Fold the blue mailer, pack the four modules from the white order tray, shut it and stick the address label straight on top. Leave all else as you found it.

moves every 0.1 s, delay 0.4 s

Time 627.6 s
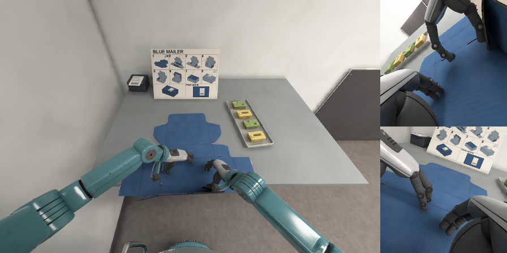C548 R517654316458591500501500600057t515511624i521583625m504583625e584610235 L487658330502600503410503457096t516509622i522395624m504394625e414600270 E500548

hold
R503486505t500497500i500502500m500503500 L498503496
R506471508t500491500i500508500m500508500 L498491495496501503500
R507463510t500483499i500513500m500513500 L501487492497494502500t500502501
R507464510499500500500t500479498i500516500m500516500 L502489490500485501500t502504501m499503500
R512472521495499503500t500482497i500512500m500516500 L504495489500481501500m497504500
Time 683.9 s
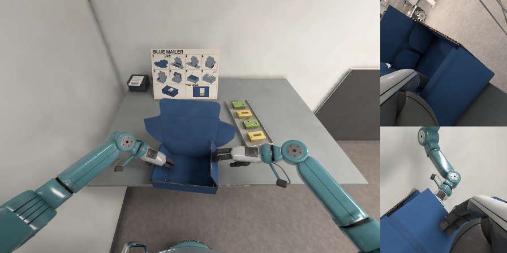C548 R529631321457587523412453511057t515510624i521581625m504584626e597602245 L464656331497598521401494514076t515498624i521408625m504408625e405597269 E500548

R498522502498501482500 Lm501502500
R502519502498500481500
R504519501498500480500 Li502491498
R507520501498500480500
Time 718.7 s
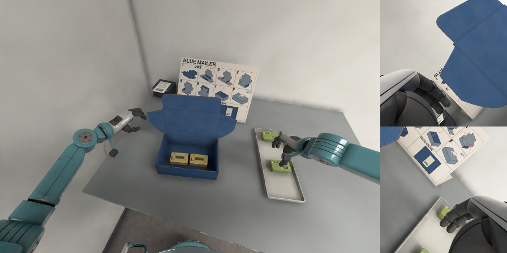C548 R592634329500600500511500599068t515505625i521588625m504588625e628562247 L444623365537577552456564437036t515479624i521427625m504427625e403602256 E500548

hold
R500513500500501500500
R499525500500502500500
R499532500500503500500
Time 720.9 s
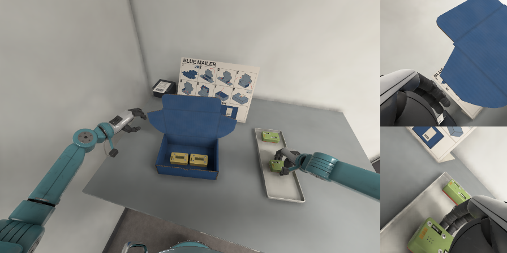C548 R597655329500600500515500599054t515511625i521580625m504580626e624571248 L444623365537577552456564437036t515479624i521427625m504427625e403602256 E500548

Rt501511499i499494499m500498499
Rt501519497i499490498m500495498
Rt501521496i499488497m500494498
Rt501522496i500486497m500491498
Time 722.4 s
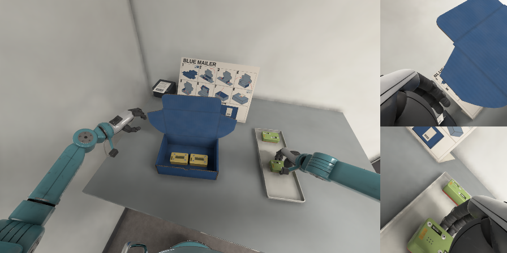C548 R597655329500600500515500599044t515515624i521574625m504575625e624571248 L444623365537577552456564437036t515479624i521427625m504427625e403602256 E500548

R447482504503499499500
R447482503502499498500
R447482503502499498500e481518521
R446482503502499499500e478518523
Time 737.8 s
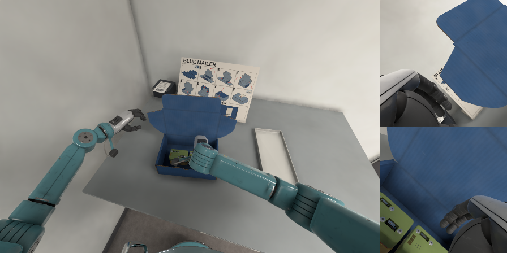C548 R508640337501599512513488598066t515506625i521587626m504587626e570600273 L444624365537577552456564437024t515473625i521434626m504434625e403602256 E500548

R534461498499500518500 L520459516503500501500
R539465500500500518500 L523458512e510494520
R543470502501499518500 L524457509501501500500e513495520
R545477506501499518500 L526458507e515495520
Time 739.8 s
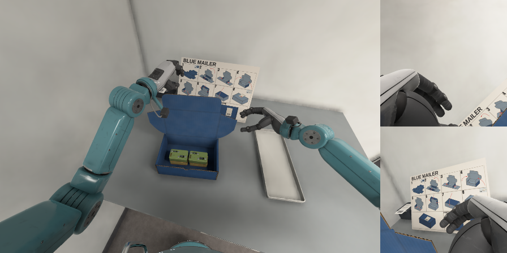C548 R550608351416550519522500598066t515506625i521587626m504587626e613586251 L488575373538564567468577444024t515473625i521434626m504434625e430600275 E500548

Rt500511500i500490500m500488500 L497511472501500499500e487512477
Rt500510500i500488500m500487500 L497513473502500499500
Rt500510500i500489500m500494500 L497519475503500499500t500504500
Rt500509500m500495500 L497526478504500498500t501508501
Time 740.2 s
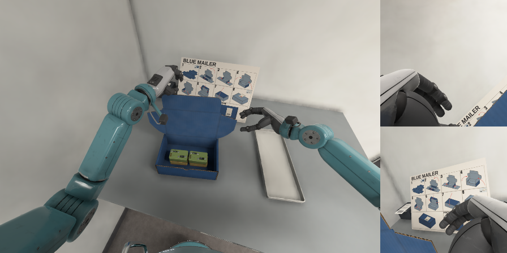C548 R550608351416550519522500598052t515512625i521581626m504580626e613586251 L487578366538563567469578445023t515472625i521434626m504434625e425603270 E500548

Rt500504500 L498533482505500497500t501513503
Rt500501499i500497499m500498499 L499540489505500497500t501520505
Rt500501500i500499500 L500547495505500497500t501529507
Rt500501500 L501544500507500496500t502530506
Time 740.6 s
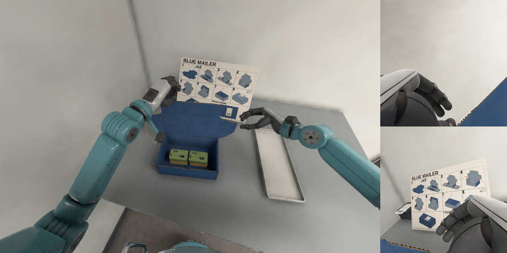C548 R550608351416550519522500598030t515523625i521569626m504569626e613586251 L486581357540559570471581449012t514461621i521434626m504434625e423607262 E500548

Ri500501500 L500534500508500495500t501520502
L500522500505500497500
L499510501t500510500
L493495498496500502500t499508500
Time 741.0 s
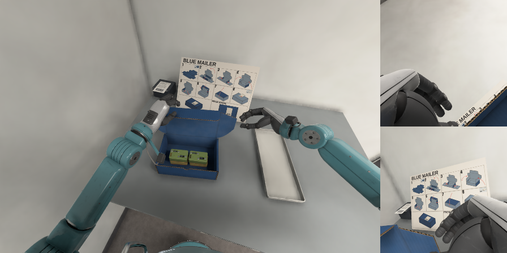C548 R550608351416550518522500598024t515527625i521566626m504567625e613586251 L485596351543549576476587458026t516474625i521434626m504434625e421612246 E500548

L485485494492500504500t499505500
L481477491491500505500t499501500
L481475491490500504500t498499500
L482467496488500499500t498497500
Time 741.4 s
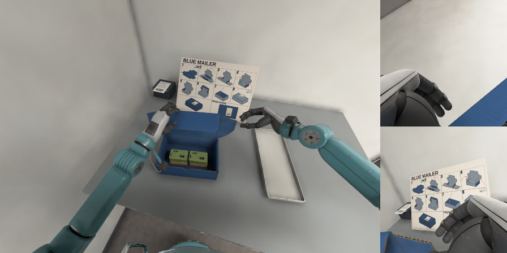C548 R550608351416550519522500598024t515527625i521566625m504567625e613586251 L485600351544544578478590461032t517481625i521434626m504434625e421612244 E500548

L482460500485501493500t498496500
L480458503484501490500t500493500
L479462504484501490500t500493500
L477468505484502490500
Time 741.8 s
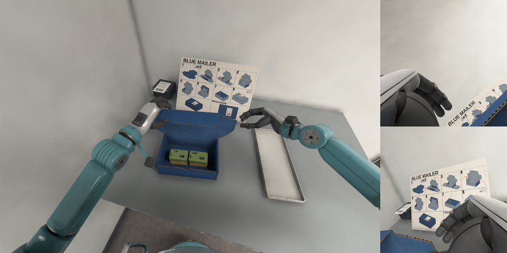C548 R550608351416550519522500598024t515527625i521566625m504567625e613586251 L476589347542559569474581447033t515481625i521434626m504434625e412609247 E500548

L476474505484502489500t500497499
L474483507483501489500
L473491508483501489500
L471502509484501489500
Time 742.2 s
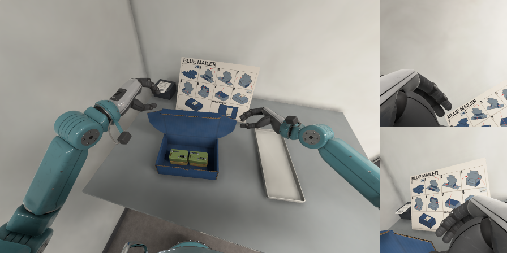C548 R550608351416550519522500598024t515527625i521567625m504567625e613586251 L469575348551566555482571432026t515474625i521434626m504434625e406604256 E500548

L471512511484502490500
L473525513484502490500
L476534514484502490500e499500497
L481543516484501489500
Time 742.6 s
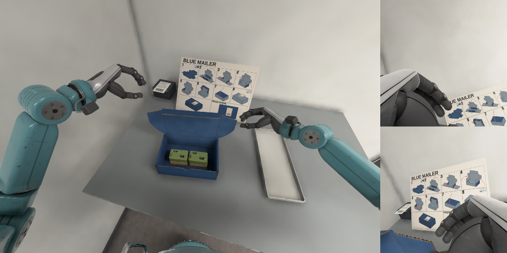C548 R550608351416550519522500598024t515527625i521567625m504567625e613586251 L458569350563568538490554417024t515472624i521434626m504434625e398596263 E500548

L486548517484501489500
L493550518483501490500
L499548518483501490500
L504545518484501491500
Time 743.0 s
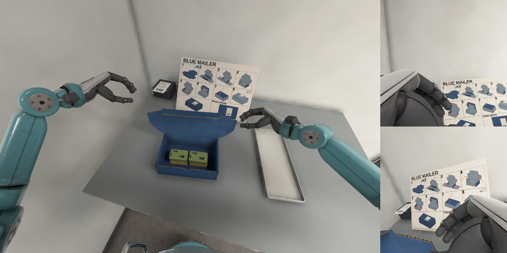C548 R550608351416550519522500598024t515527625i521567625m504567625e613587251 L448580355573565519494534406024t515472624i521434626m504434625e394593262 E500548

L507540516485501491500
L506524510490501495500
hold
hold
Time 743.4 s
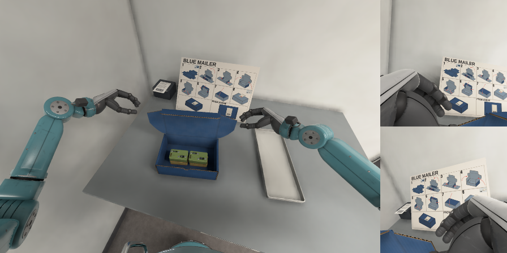C548 R550608351416550519522500598024t515527625i521567625m504567625e613586251 L446600362583555503496511401024t515472624i521434626m504434625e399595266 E500548

L500500499500499500500
hold
hold
hold
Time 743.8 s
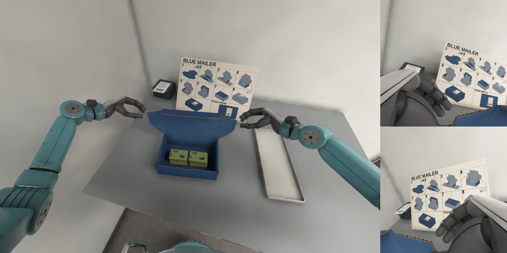C548 R550608351416550518522500598024t515527625i521567625m504567625e613586251 L448608365587550495495500400024t515472624i521434626m504434625e405594272 E500548

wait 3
R493505504 L508504501
R486509508 L517509503
R482511508 L521512503
R482510506 L519511501
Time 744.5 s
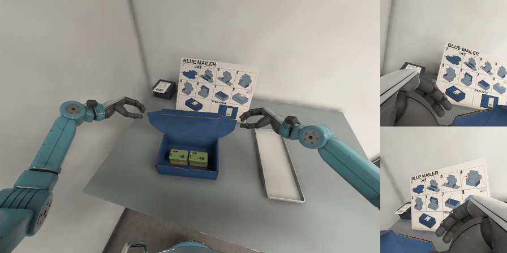C548 R550608351416550519522500598024t515527625i521567625m504567625e613586251 L448608365587550496496500400024t515472624i521434626m504434625e404594271 E500548

R488507502 L512507499
hold
hold
hold
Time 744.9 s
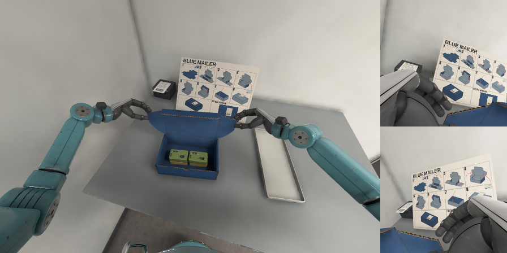C548 R545612354416550518521500598024t515527625i521567625m504567625e609589253 L455612366587550496495500400024t515472624i521434626m504434625e408596272 E500548

L500500500
Le489495500
Le480489501
Le476485501
Le477483502
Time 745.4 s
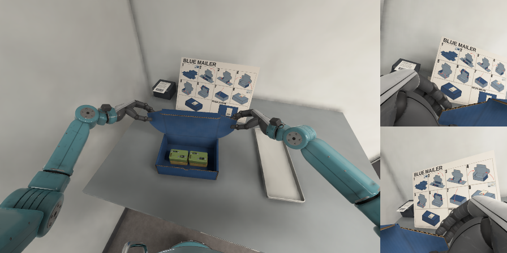C548 R543613354416550518522500598024t515527625i521567625m504567625e606591254 L457613365587550496496500400024t515472624i521434626m504434625e409597272 E500548

Le479482503
L500500500e482481504
Le484481505
Le485481505
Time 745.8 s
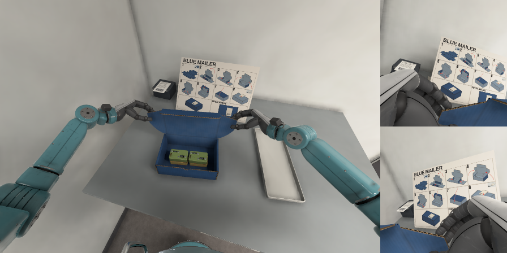C548 R543613354416550518522500598024t515527625i521567625m504567625e607591254 L457612365587550496496500400024t515472624i521434626m504434625e400591272 E500548

Le487482505
Re507491504
Re515481508
Re517475510
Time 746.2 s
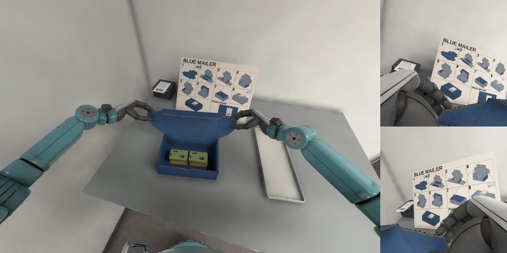C548 R543613354416550519522500598024t515527625i521567625m504567625e607591254 L457613365587550496496500400024t515472624i521434626m504434625e393583274 E500548

Re515475510 L500500500
Re512476511
R500501500e510479510
Re508481510
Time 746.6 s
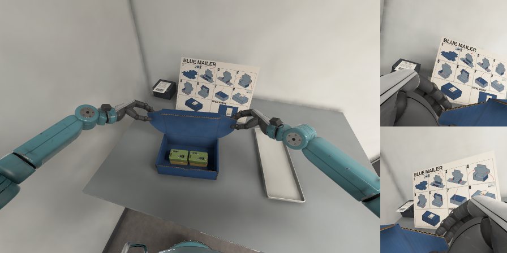C548 R543613354416550519522500598024t515527625i521567625m504567625e609588256 L457613365587550496496500400024t515472624i521434626m504434625e392580275 E500548

Re506483509
Re505484508
Re504486507
Re503488506
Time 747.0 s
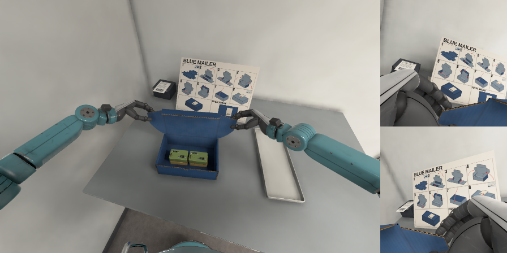C548 R543613354416550519522500598024t515527625i521567625m504567625e615578260 L457613365587550496496500400024t515472624i521434626m504434625e392581275 E500548

Rt500504500i500497500m500498501 Lt500498500i500504499m500503500
Rt500506500i500495500m500496501 Lt500496500i500506499m500504500
Ri500495500m500495500 Li500505500m500504500
Rt500505500i500495500m500494500 Lt500497500i500504500m500504500
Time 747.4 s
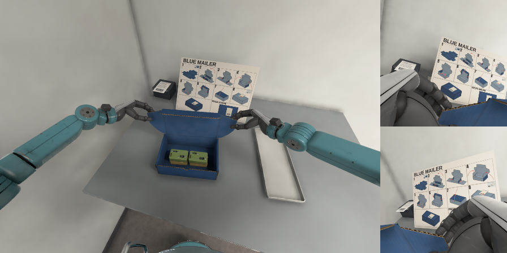C548 R543613354416550519522500598024t515527625i521567625m504567625e617572263 L457613365587550496496500400024t515472624i521434626m504434625e392581275 E500548

Rt500505500i500495500m500494500 Lt500497500i500504500m500504500
Rt500505500i500495500m500495500 Lt500497500i500505500m500505500
Rt500505500i500494500m500494500 Lt500497500i500504500m500505500
Rt500505500i500494500m500494500 Lt500496500i500505500m500505500
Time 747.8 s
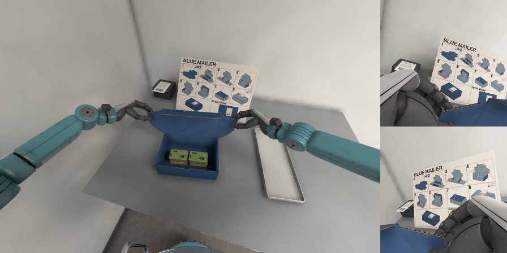C548 R543613354416550519522500598013t515533625i521561626m504561625e617570264 L457613365587550496496500400015t515469624i521440625m504438625e392581275 E500548

Rt500505500i500494500m500494500 Li500505500m500505500
Rt500503499i500498499m500499499 Lt500496500i500505500m500505500
Rt500509496i499496497m500498497 Lt500496500
Rt501513494i499493496m500496497 Lt500498499i500502499m500501499
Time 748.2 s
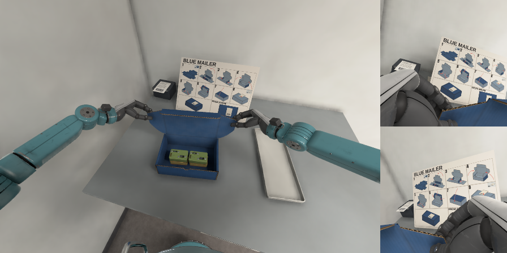C548 R543613354416550519522500598002t516538625i521555626m504555626e617570264 L457613365587550496496500400006t515465624i521444625m504444625e392581275 E500548

R500500500t501514495i499493496 Lt501493497i499504497m500502498
Ri500492497m500495498 Lt501488495i499507496m500503497
Lt501488496
hold
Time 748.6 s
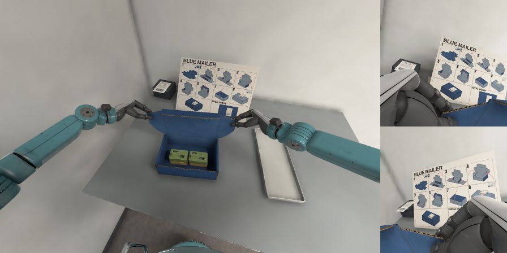C548 R543613354416550519522500598000t515539624i521553626m504554625e617570264 L457613365587550496496500400000t515463625i521448626m504447626e392581275 E500548

hold
Lm501504499
hold
Re501496502
R499500498500501501500 L499500499500498500500
R497500493500506501500 L499500495500493501500
R496500489500511500500 L499500489500488501500
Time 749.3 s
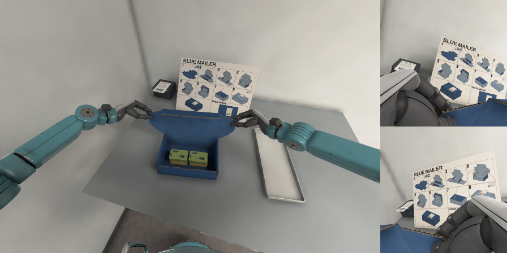C548 R543613354416550519522500598000t515540624i522553626m504554625e617570264 L457613365587550496496500400000t515462624i521449625m504447625e392581275 E500548

R496500487500513500500 L500501486500487500500e480488486
R496500489501512501500 L502501487500488499500e485490489
R495500491501511501500 L506501487500491498500e492501488
R494500491501511502500 L507500487500491497500e499515483
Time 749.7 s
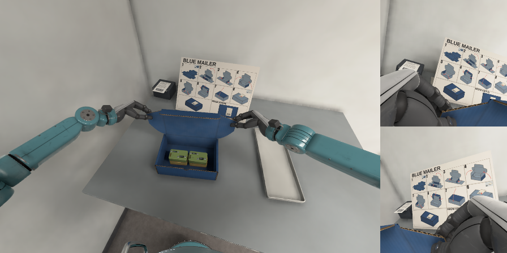C548 R542613352416550523527500596000t515540624i522553626m504554625e617573262 L457613364586551502502500400000t515462624i521449624m505447625e390580274 E500548

R489500487501514502500e479530481 L511501484500488497500e510536472
R483501483501517503500 L513501482501484497500e523552463
R478501482502518504500t503511496i498491496m501493497 L516502480501481497500t503491497m500506497e536558458
R475503483502518503500 L518503480501480497500
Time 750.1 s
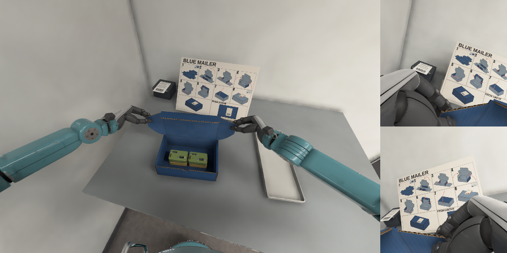C548 R541613348422550539545500589000t514540624i522552625m504555626e612588250 L457613359585549518520500402000t514461623i521449625m505447625e383578266 E500548

R474504486502518503500m500497499 L519504481501480496500i499509497m500503498
R473505487502518503500 L521506482501481496500
R470508488502517502500e439525483 L524508483502482497500t500488496m500502499
R468510490503515502500e447516489 L527510483502485498500
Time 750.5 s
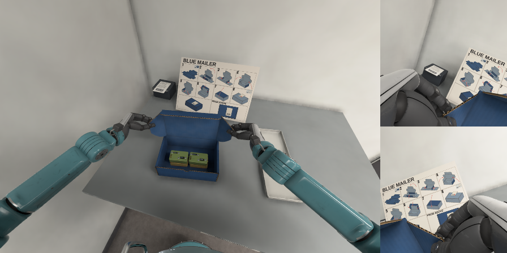C548 R537613343432546556563500577000t516540624i521554626m504552625e602599243 L461613353581547536540501409000t516462624i521447625m504449624e390594255 E500548

R474509494502508501500e467508496 L522510488500491498500
R483507498500501501500e487503501 L515508496499498499500
Re497501503
hold
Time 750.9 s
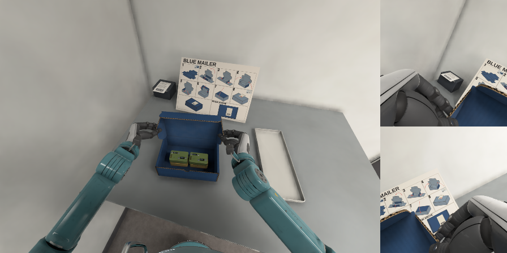C548 R529614339449542575582499557003t517537625i520556626m504554625e579612234 L467614347569541559564502423004t517464625i521444626m504447625e413611239 E500548

hold
R498503503497491500500t499514495i500488496 L502505503496508500500t499488496i499513496m500505498
R504502504496486500500t499505499i500495499m500498499 L496503507495513501500t499496499i500505499m500502499
R508500506495484499500t500499500i500501500m500501500 L492502509495515502500t500501500i500499500m500499500
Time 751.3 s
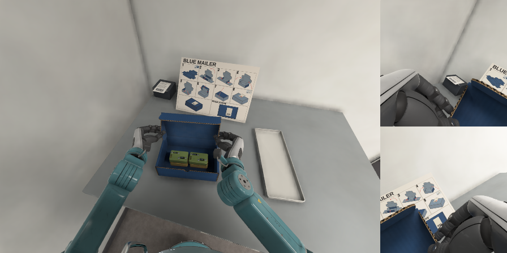C548 R526615338455540580586497550006t518536625i520559627m503556626e571614233 L470614345565540565570503429007t518465625i521441627m504445626e426614232 E500548

R510499506495485499500t500498500m500502500 L490501509496514502500t500501500i500498500m500498500
R513499506496486498500t500498500i499503500m500503500 L488500510496514503500t500501500i500497500m500497500
R514498507497486498500t500498500i499503500m500503500 L487499511497514503500t500502500i500497500m500497500e454471528
R514497508497486498500t499495500i500505499m500506500 L486498511497514504500t500505499i500494499m500494500
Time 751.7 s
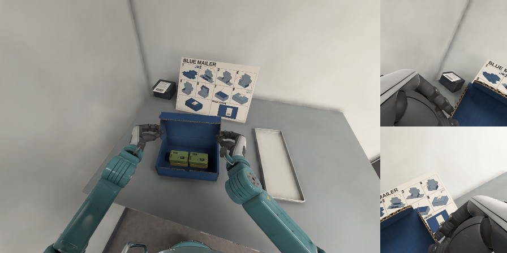C548 R527615338447542574581498559006t518535625i521559627m503555626e576613234 L468614346570542558563502422008t518466625i521441627m504445626e419613236 E500548

R514497508497487497500t498492500i501509499m500509500 L487498511498512503500t499508500i500489499m500490500
R509498505t498494499i501507498 L491499507499507502500t498505500i500494498m500492500
Rt498497499i501502499 L496500503499503501500t498502500i500499499m500496500
R500500499500499500500i500498500m501501499 Li500503500
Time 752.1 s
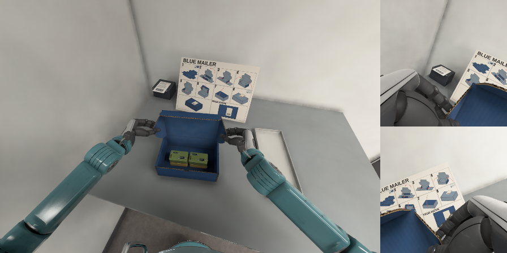C548 R532614340435547560568500573012t518533625i520563627m503559626e591607238 L464614349578547541547500412013t518468625i521437627m504442626e400604246 E500548

R503499499 L497498499i500503500
R514493494500498500500t499500500i500498500e520486496 L486491496500502500500
R524486488501495500500 L475486494501505500500
R524489493504492498500 L476489500505509501500
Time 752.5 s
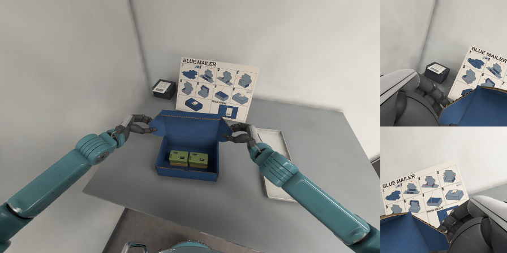C548 R535614341431550553561500579026t516527625i521569625m503567626e600600242 L461613351580550533538500408026t516473625i521431625m504433626e391595252 E500548

R519497504507489495500 L483497508508512503500
R513505513509488493500 L490505515510512504500
R509507516511488493500t500501500 L495508517512512504500
R507508514510489494500 L497508516511511503500
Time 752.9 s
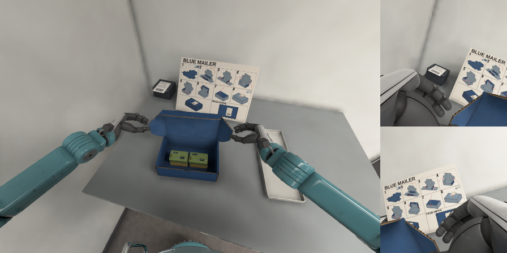C548 R542610338429550550557499582025t515527624i521567625m504567625e608595240 L454609350581550530534501406025t516473625i521433625m504433626e384589252 E500548

R506507512509490495500 L495506515510509503500
R505506511507491495500 L495506512508508503500
R503504507504495497500 L499505506505505502500
L500502501
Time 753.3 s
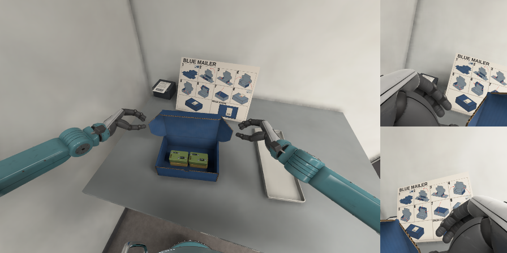C548 R547611343426550544541482589024t515527624i521567625m504567625e614588241 L451611355584550523516518403025t516473625i521433625m504433626e378576260 E500548

hold
hold
hold
hold
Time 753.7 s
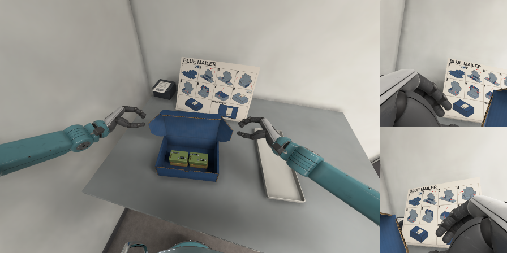C548 R548614346424551541531473591024t515528624i521567625m504567625e615586244 L449613359584550521507528404025t516473625i521433625m504433626e379566271 E500548

hold
L501501500
hold
hold
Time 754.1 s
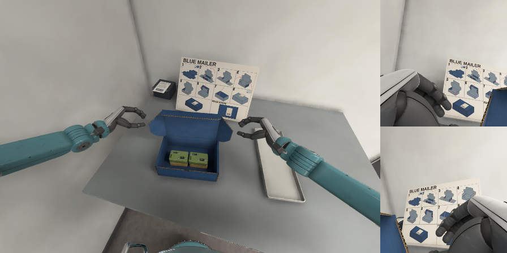C548 R548614346424551541531473591024t515528624i521567625m504567625e615586244 L450613359584550521507527404025t516473625i521433625m504433626e379566271 E500548

hold
R496500505 L505500504499500501500
R492499511499500500500 L511499508
R490499514 L514499510499500500500
R489500512499500500500 L514499509499500500500
R488500509 L514499506
